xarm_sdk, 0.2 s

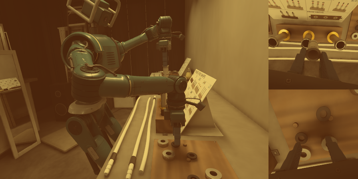R 443 -314 64, 0 1 -100, 1 -100 -1, 54. L 417 -6 321, 0 1 -100, -19 -98 -1, 32. Base. Camera 394 -874 388, -18 96 -23, 98 16 -7
right.set_servo_cartesian([443.5, -314.3, 63.7, -179.4, -0.3, 0.6])
right.set_gripper_position(419)
left.set_servo_cartesian([417.3, -5.9, 321.2, -179.4, -0.2, -11.2])
left.set_gripper_position(251)
base.move(0.0, 0.0, 0.0)

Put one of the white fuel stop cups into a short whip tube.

right.set_servo_cartesian([443.4, -314.3, 63.4, -179.4, -0.3, 0.6])
left.set_servo_cartesian([396.6, -52.8, 320.1, -179.7, -0.2, -11.2])
left.set_gripper_position(0)
